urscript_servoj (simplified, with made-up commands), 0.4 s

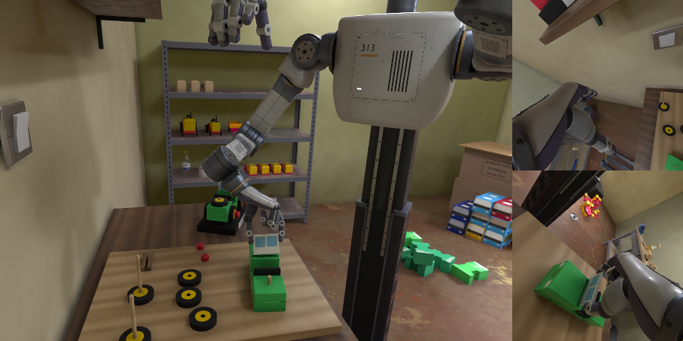R joints 2 36 -18 105 79 -87 -111, 363 -181 932, 22 25 -94, -62 78 6, 40, tips 16 9 124, 15 83 125, 6 45 63, -10 42 56, -22 42 51. L joints 101 1 -71 70 59 -97 63, 620 -80 1386, 0 0 -100, -100 0 0, 96, tips 15 12 123, 21 -106 124, 4 -106 125, -13 -107 122, -28 -104 102. Torso joints 891. Base. Camera 1033 211 1351, -80 -51 -30, -55 84 3
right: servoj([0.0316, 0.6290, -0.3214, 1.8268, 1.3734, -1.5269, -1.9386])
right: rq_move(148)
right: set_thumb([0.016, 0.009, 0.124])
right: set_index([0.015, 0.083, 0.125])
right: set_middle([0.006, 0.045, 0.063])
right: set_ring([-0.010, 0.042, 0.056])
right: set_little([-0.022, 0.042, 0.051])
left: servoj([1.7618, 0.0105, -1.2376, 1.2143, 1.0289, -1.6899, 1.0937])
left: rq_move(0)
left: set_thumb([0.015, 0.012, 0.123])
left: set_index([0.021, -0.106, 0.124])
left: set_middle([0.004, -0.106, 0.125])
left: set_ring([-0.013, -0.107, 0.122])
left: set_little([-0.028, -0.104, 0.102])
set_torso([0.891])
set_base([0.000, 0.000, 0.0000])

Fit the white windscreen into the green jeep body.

right: servoj([0.0190, 0.6312, -0.3169, 1.8131, 1.3784, -1.5163, -1.9648])
right: rq_move(188)
right: set_thumb([0.017, 0.038, 0.120])
right: set_index([0.017, 0.055, 0.120])
right: set_ring([-0.011, 0.042, 0.057])
set_base([0.000, 0.000, 0.0001])
